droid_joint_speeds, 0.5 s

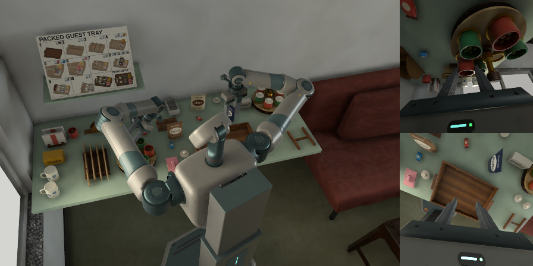R joints 94 73 -72 135 -74 104 -115, 399 -361 242, 1 0 -100, 0 -100 0, 58. L joints 98 4 -119 83 90 -106 -15, 620 143 99, 0 71 -71, -100 0 0, 49. Torso joints 653. Base. Camera -576 509 1558, 54 -38 -75, -54 -84 4

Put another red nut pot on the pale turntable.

[0.00, 0.00, 0.00, 0.00, 0.00, 0.00, 0.00, 0.55, -0.02, 0.01, -0.01, -0.01, -0.02, 0.01, 0.00, 0.70, 0.000, 0.000, 0.000, 0.000]
